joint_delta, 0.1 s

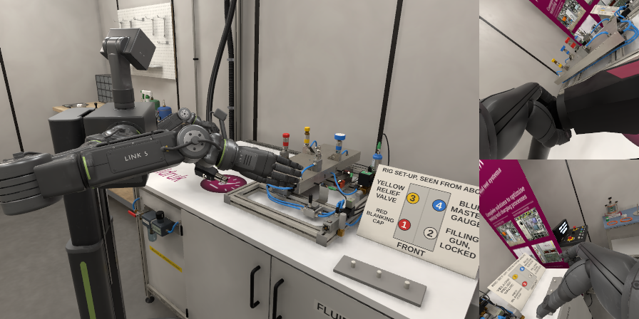R joints 77 113 -64 127 75 -31 103, 456 -408 404, 67 60 -43, 67 -74 0, 81, tips 13 -10 103, 18 89 104, 3 90 105, -11 90 102, -24 88 86. L joints -31 44 61 107 82 -62 -38, 365 580 192, 40 11 -91, -91 15 -38, 14, tips 10 -13 102, 18 -39 104, 3 -40 105, -10 -50 102, -24 -54 91. Torso joints 779. Base. Camera 285 -1065 650, 12 94 -33, 99 -13 0

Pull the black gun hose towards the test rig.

R500503497500503504497500t500500500i500500500m500500500r500500500l500500500 L520536461494497509514486t508453479i497525485m502513491r500506498l500502500 B504493521
